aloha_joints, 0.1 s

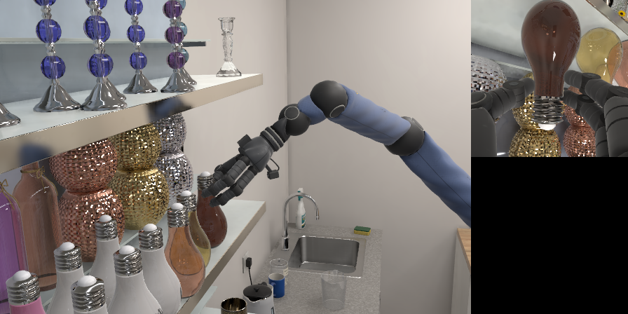R joints 136 1 -94 62 -63 11 43, 910 288 147, 69 42 -60, -52 85 0, 36, tips 0 -31 176, 15 28 178, -15 27 178. Torso joints 812. Camera 514 1317 480, 30 -93 -22, -95 -30 -4
[2.376, 0.017, -1.642, 1.089, -1.100, 0.185, 0.757, 0.24, 0.000, -0.031, 0.176, 0.015, 0.028, 0.178, -0.015, 0.027, 0.178, 0.812]

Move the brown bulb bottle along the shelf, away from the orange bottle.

[2.384, 0.059, -1.637, 1.111, -1.120, 0.188, 0.751, 0.14, 0.000, -0.020, 0.173, 0.015, 0.018, 0.176, -0.015, 0.018, 0.176, 0.812]
